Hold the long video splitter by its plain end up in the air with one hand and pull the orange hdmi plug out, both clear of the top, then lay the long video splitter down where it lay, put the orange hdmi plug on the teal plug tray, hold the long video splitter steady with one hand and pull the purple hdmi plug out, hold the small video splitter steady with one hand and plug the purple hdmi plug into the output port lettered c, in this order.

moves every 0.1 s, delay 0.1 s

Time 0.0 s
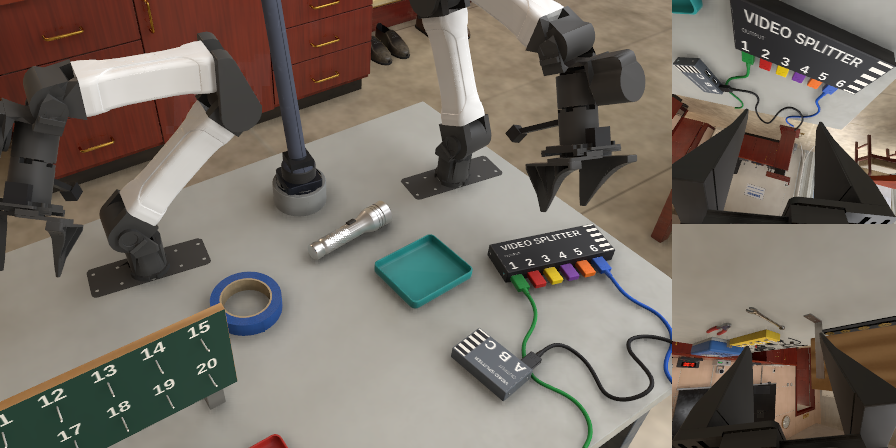C542 R398670405496578438600504499075 L589669442505583444592518535075

hold
R506498500501495501500
R516494500502488503500
R532492501503477503500
R547488501504466503500
R558489503505459501500
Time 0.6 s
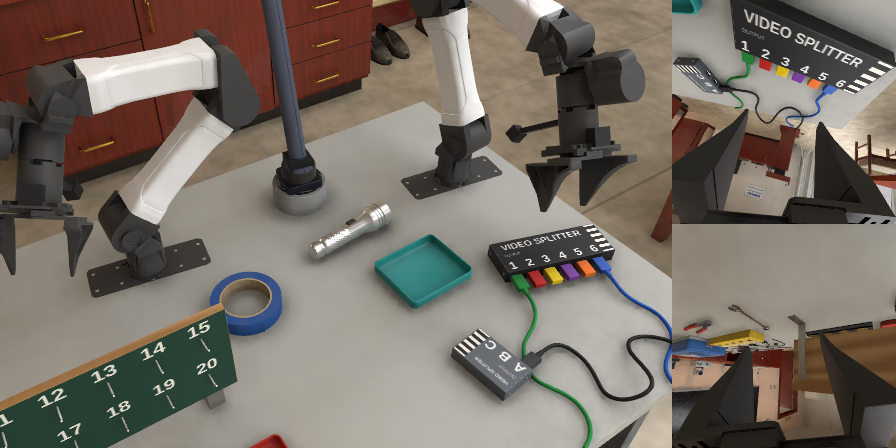C542 R405669405505580440599505516075 L589669442505583444592518535075

R565492505506456497500
R565493508507458495500
R564492511507460494500
R563491512507461494500
R563492512507463493500
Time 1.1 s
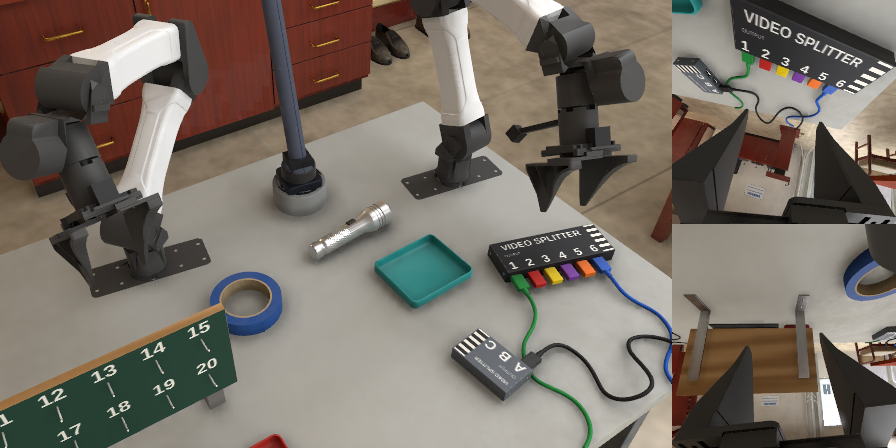C542 R433665407544582464569495572075 L589669442505583444592518535075

R563493511507466493500
R563495513508468493500
R563497515508470495500
R562498516508472497500
R563498517507475498500
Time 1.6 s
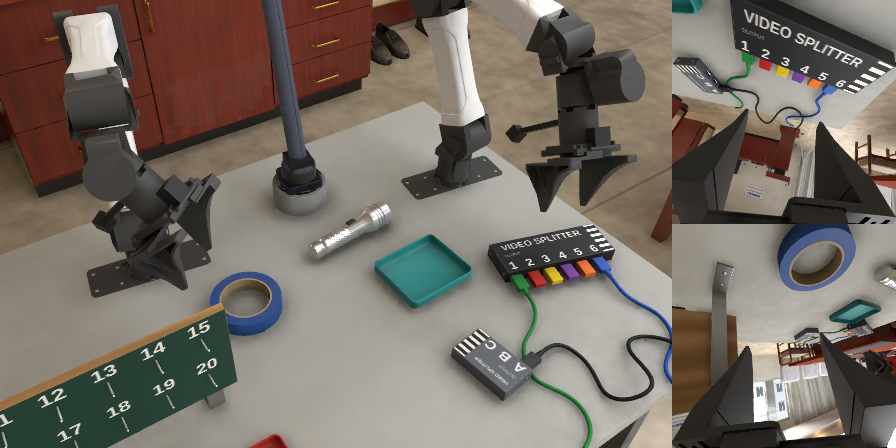C542 R459664413560580503524479595075 L589669442505583444592518535075

R564499517506478500500
R564503516504481501500
R564506514501483502500
R563507513499486502500
R565507513497488501500
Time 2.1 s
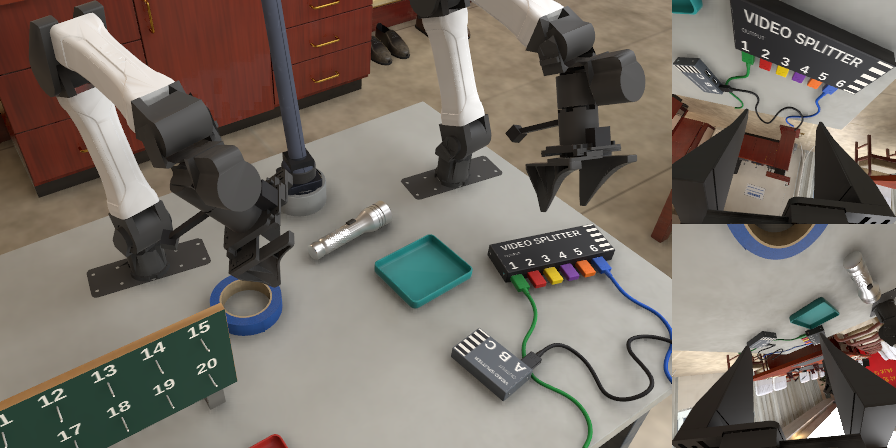C542 R484665421554579528493471595075 L589669442505583444592518535075

R565507514496490500500
R566507515495492499500
R566508516494494498500
R568509517494495497500
R570510517493497496500
